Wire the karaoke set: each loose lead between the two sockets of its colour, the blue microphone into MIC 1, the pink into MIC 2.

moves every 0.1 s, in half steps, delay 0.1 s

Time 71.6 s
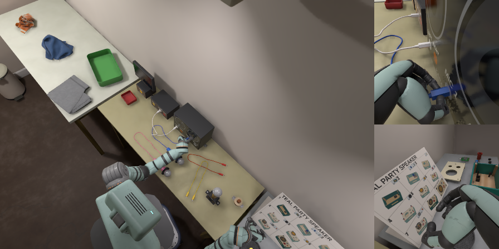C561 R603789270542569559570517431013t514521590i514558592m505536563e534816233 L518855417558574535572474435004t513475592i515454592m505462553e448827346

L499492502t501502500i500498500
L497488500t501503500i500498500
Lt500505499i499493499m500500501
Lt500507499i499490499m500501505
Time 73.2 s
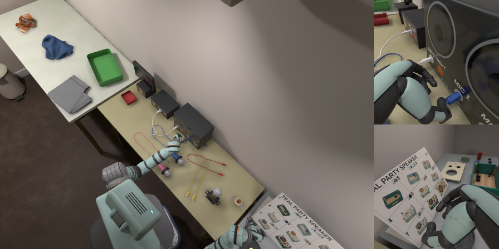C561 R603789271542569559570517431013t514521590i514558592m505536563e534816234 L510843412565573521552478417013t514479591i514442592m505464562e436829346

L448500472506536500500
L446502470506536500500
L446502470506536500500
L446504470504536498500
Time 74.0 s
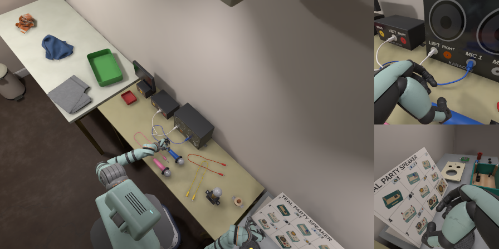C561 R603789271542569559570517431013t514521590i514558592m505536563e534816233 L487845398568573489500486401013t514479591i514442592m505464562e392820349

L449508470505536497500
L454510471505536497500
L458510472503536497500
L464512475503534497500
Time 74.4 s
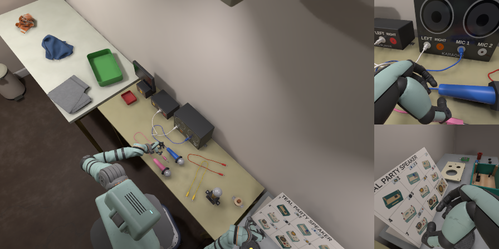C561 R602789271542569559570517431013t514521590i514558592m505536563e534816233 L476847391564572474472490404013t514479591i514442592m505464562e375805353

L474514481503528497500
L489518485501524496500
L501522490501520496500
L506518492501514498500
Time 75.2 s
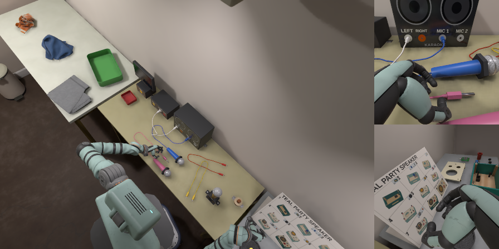C561 R602789271542569559570517431013t514521590i514558592m505536563e534816233 L473854386557571459448493415013t514479591i514442592m505464562e372789366

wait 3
L500498497
hold
L500496497
hold
hold
L508504494502500501500
L518510491502498501500
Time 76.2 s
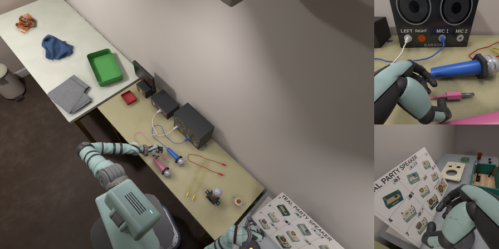C561 R602789271542569559570517431013t514521590i514558592m505536563e534816233 L473854386557571459448493415013t514479591i514442592m505464562e372789366

L526516488502496501500
L529522485503496503500
L522522487
L515522489
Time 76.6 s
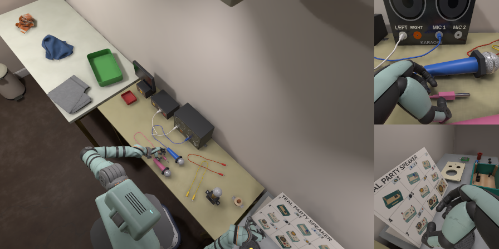C561 R603789271542569559570517431013t514521590i514558592m505536563e534816233 L479859384557573461450493414013t514479591i514442592m505464562e377800361

L508518494
L505510497
L501506496
Lm500500503
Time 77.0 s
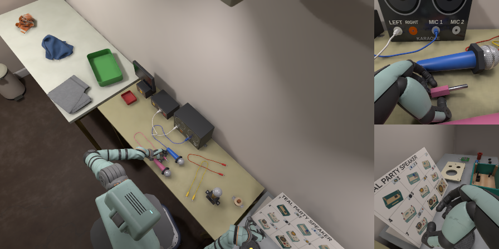C561 R602789271542569559570517431013t514521590i514558592m505536563e534816233 L481862383557573462450494414013t514479591i514442592m505464560e378803360

Lt501496500i500505500m500500502
L501504496499500502500
Li500505500
Lt500497499i500505500
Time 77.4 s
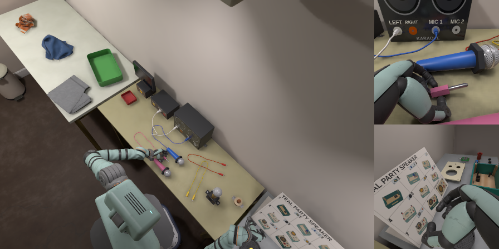C561 R602789271542569559570517431013t514521590i514558592m505536563e534816233 L481863383557573462450494414008t515476591i515446591m505464560e378803360

Lt500503499i501505500
Lt500503500
Lt500500499i500501500
Lt500495499i500503498m500499501
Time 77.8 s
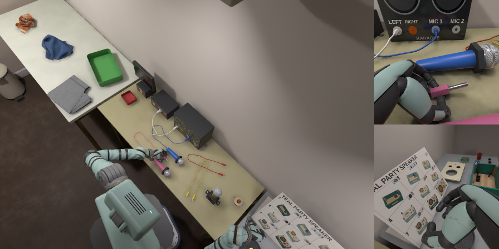C561 R602789271542569559570517431013t514521590i514558592m505536563e534816233 L481863383556573462450494414007t515477590i515450592m505464560e378803360

L498502496t501492497i501506496m500499498
Lt500492497m500500498
Lt501492497i501507497m500500498
Lm500500498
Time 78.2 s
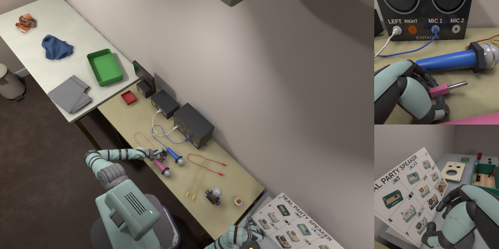C561 R603789271542569559570517431013t514521590i514558592m505536563e534816233 L481863383556573462450493414004t515474590i516451590m506463558e378803360

Lm500500498
Lt501492497i501507498m500500498
L498500496m500500498
Lt500496499i500504499m500500499
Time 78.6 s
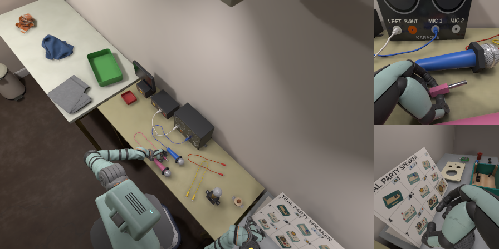C561 R603789271542569559570517431013t514521590i514558592m505536563e534816233 L481863383556573462450493414003t515473590i515452590m506463555e378803360

L500498500t500500499i500500499m500500501
L502498501499500502500t500501500i500499500
L502498501496500502500t500502500i500498500
L502496501t500502500i500497500
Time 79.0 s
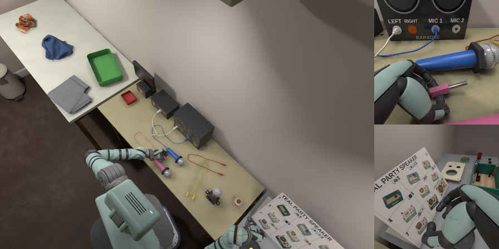C561 R603789271542569559570517431013t514521590i514558592m505536563e534816233 L481863383556573461450493414005t515474590i515451590m506463555e379803361

Lt500503500i500497500
Lt499505500i498492501m500501503
Lt500498500i499500502m500500508
Lt500495500i500502502m500500507
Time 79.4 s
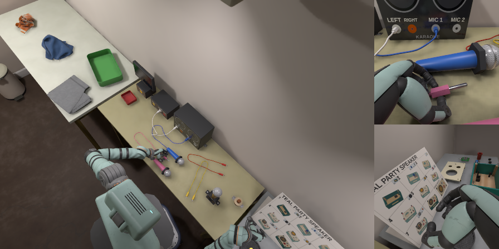C561 R603789271542569559570517431013t514521590i514558592m505536563e534816233 L482863384556573460450491414010t515478590i515448590m506463556e379802362

Lt500496500
L498500499t500501500i501505500
Li501505500
Lt500501500i500501500
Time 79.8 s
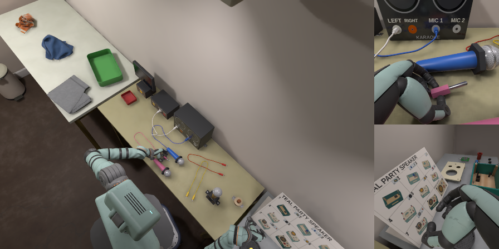C561 R602789271542569559570517431013t514521590i514558592m505536563e534816233 L481862384556573460450491414007t514476591i515450592m506464561e379802362

Lt500495498i500502498m500500501
Lt501491497i501504497m500500498
Lt501490496i501507496
Lm500500497
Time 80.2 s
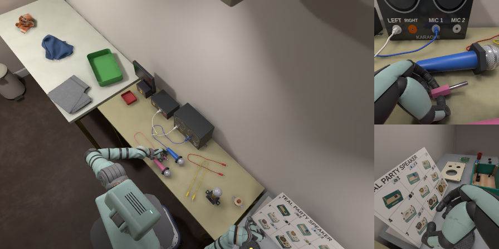C561 R603789271542569559570517431013t514521590i514558592m505536563e534816233 L481863384556573460450491414005t515475590i516451591m506463560e379802362

Lt501492497i501508496m500500497
hold
Lm500500497
Lt500494498i501505498
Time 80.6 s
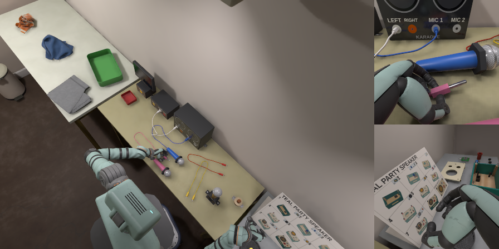C561 R603789271542569559570517431013t514521590i514558592m505536563e534816233 L481863384556573460450491414004t515474590i515452591m506463557e379802362

Lt500498499i500502499m500500501
Lt500501500i500499500
Lt500502500i500499500
Lt500502500i500498500
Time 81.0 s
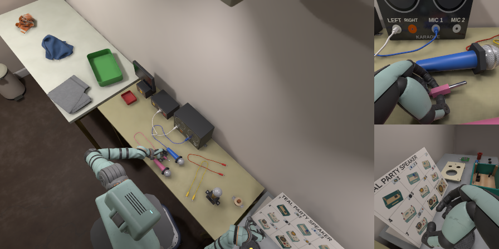C561 R603789271542569559570517431013t514521590i514558592m505536563e534816233 L481863384556573460450491414005t515475590i515451591m506463556e379802362

Lt500503500i500497500
Lt500505500i499492500m500500501
Lt499506500i498490501m500500502
Lt499503500i498489501m499499504
